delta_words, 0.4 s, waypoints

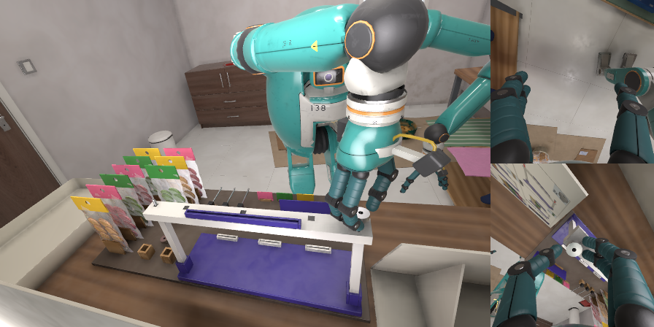R 126 276 275, -2 100 0, -85 -1 -52, 30, tips 0 -24 145, 12 23 147, -12 23 147. L 590 709 785, 0 100 0, -100 0 2, 126, tips 0 75 145, 12 -74 147, -12 -74 147. Base. Camera 1298, -9 52 85, 98 18 0

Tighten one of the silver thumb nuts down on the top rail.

R left 2 tipaway 1 ccw 50 open 1t500501500i500501500m500500500 L up 1 away 1 tipaway 0 B499500500
